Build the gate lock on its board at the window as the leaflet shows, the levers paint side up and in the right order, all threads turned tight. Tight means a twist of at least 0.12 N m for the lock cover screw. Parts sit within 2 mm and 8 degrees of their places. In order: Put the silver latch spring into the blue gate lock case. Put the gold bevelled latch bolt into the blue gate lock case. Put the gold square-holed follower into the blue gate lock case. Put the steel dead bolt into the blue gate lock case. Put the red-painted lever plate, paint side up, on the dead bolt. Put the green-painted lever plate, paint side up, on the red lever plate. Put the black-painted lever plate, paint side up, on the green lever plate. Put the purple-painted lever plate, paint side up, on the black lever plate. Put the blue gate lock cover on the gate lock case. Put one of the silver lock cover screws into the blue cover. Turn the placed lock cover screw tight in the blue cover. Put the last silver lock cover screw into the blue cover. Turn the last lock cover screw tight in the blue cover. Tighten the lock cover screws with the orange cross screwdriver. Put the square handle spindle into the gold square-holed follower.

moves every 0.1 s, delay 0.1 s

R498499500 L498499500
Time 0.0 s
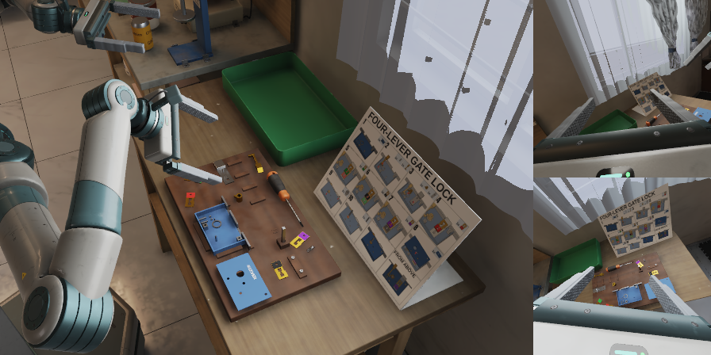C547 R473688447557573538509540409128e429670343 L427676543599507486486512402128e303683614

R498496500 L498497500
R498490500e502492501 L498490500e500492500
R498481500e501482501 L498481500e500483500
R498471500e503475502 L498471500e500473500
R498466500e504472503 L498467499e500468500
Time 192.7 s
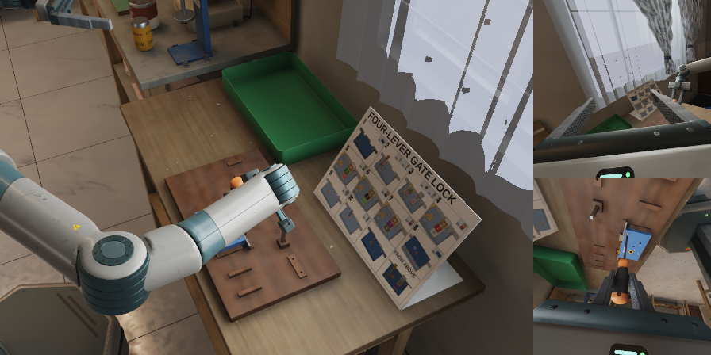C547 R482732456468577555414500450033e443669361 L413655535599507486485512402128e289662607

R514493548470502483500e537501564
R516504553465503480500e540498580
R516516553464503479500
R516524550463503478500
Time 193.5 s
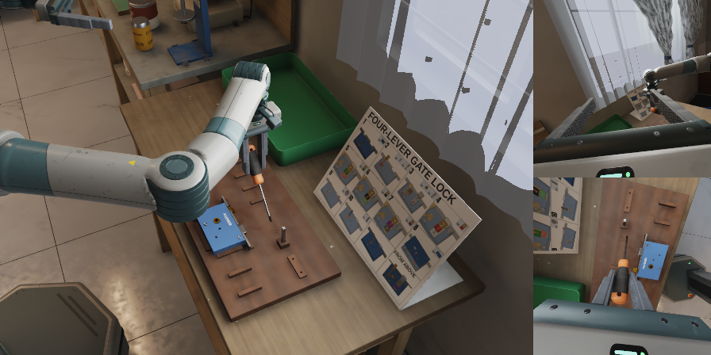C547 R492741485506599487411499454033e462671417 L413656535599507486486512402128e290662606

R523548528466502482500
R525550523469502483500
R523547517473501485500
R521543512478501488500
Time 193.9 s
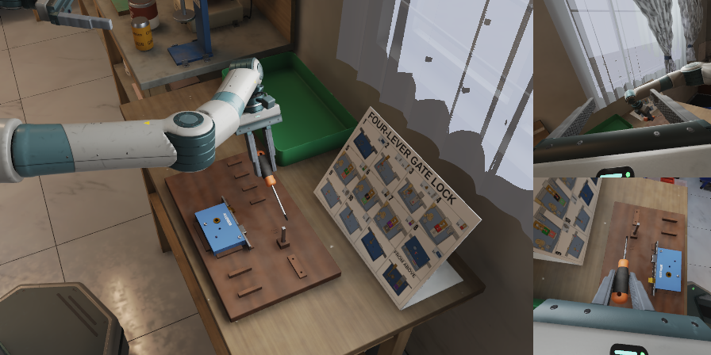C547 R500757494522585452410499457033e457680452 L413656535599507486486512402128e290662606

R519539508482500490500
R515536505488500493500
R511533503493499495500
R506523501
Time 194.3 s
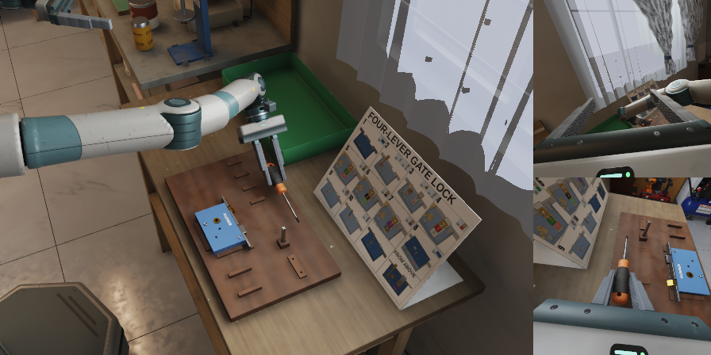C547 R507770498528572437409499459033e445692473 L413656535599507486486512402128e290662606

R503514499
R500506498
hold
hold
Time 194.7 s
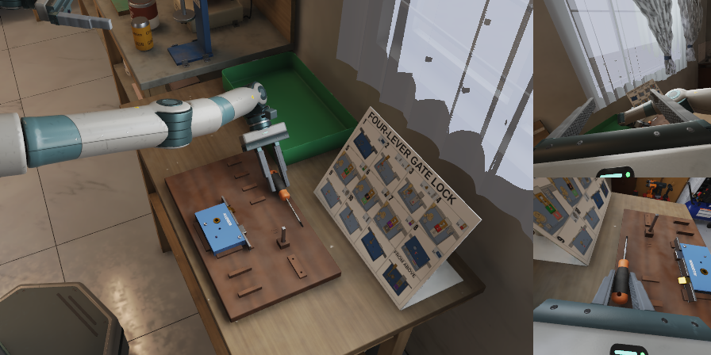C547 R508775498530571436409501458033e443695476 L413655535599507486485512402128e290662606

hold
hold
R498499498500500500515
hold
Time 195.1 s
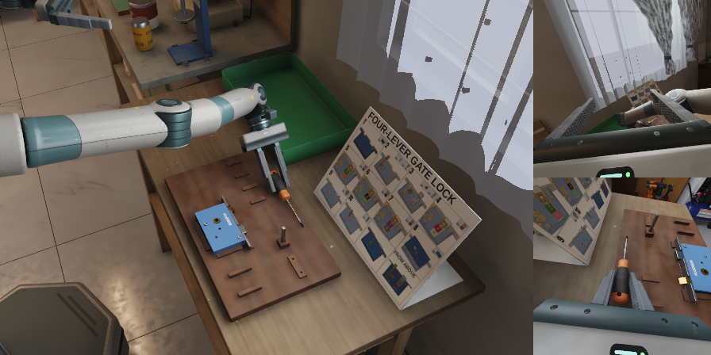C547 R508775498530570436409500458037e443695476 L413656535599507486485512402128e290662606

hold
hold
R498495499
R498481499
R498468498500499501500e512477490
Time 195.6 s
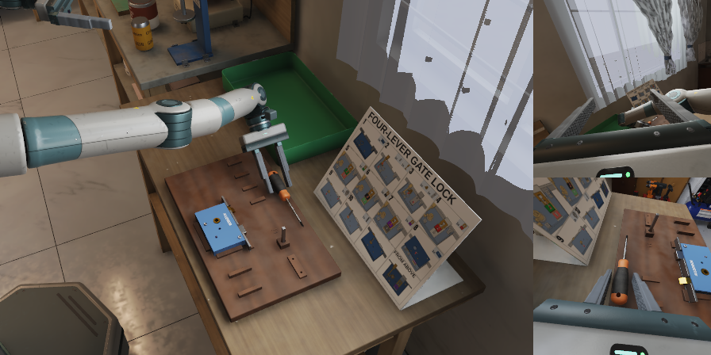C547 R508775498530570436409500458048e443695475 L413656535599507486485512402128e290662606

R498464492502494502500
R497469485503489503500
R496476479504485504500
R495479477504484505500
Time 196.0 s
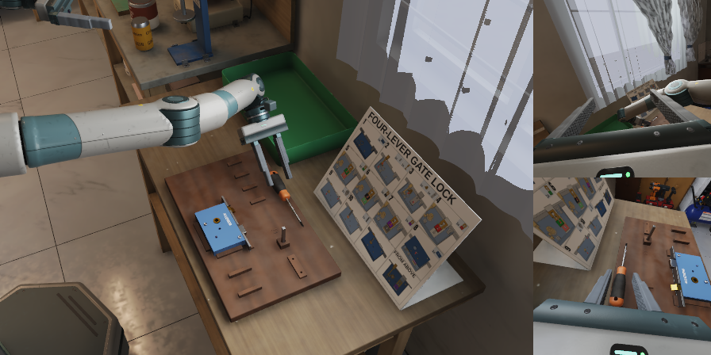C547 R508765496534572440413500451048e453684461 L413655535599507486485512402128e290662606

R495484474505479505500
R494489470505473506500
R493493465505468506500
R493495459505462505500
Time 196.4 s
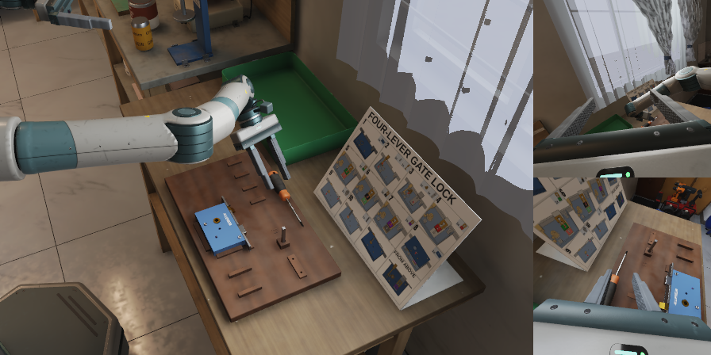C547 R507760487544577453428499431048e460677437 L413656535599507486485512402128e290662606

R492495455505456503500
R491496451504450500500e494485385
R490496449504446496500e481488377
R489497446502444492500
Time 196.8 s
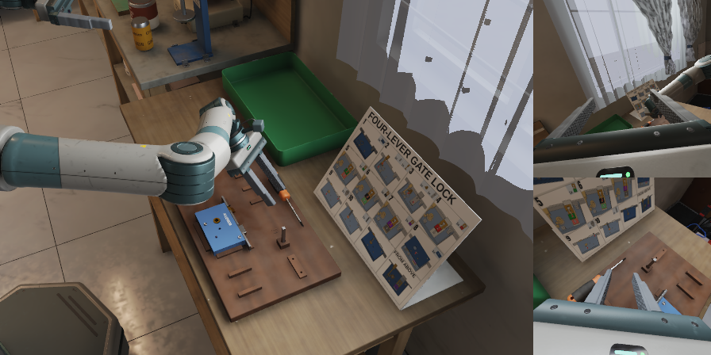C547 R505759475556580478462501407048e461673411 L413656535599507486485512402128e290662606

R488496444501445489500
R487496445500452487500
R488496451500462487500
R491497463500475490500
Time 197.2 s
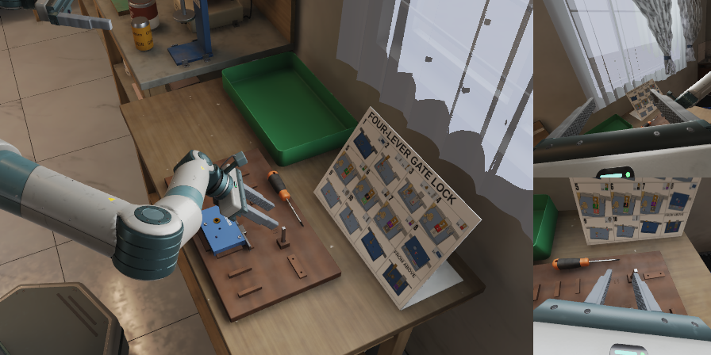C547 R502758457565574516522502402048e449671371 L413655535599507486485512402128e290662607

R495498479500486494500
hold
R499498498
hold
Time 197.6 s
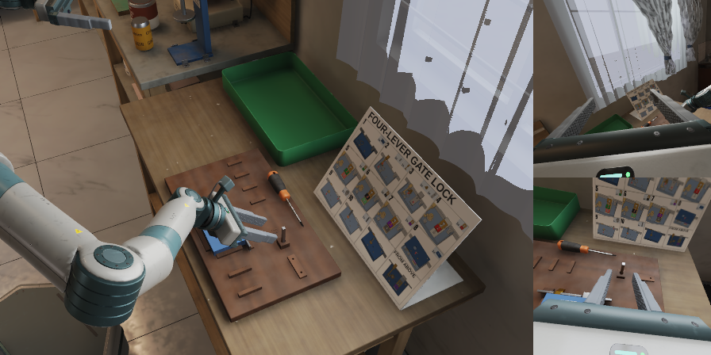C547 R500758448566568531543500410048e438670355 L413655535599507486486512402128e289662607

hold
hold
hold
R507500504500500500476
